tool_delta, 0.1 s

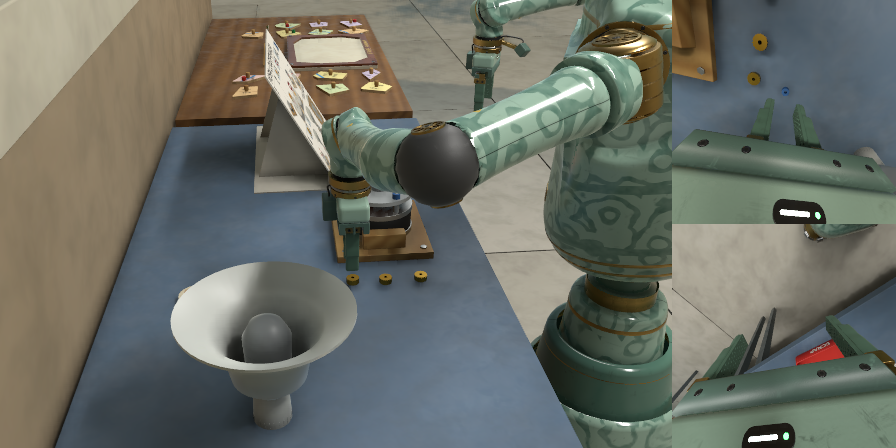R 344 552 1634, 0 100 0, -36 0 -93, 110. L 16 598 994, 0 100 1, 8 1 -100, 28. Base. Camera 688, -1 47 88, 100 1 0

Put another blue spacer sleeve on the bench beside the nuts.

R500500500 L510480445500500500500 B500500500
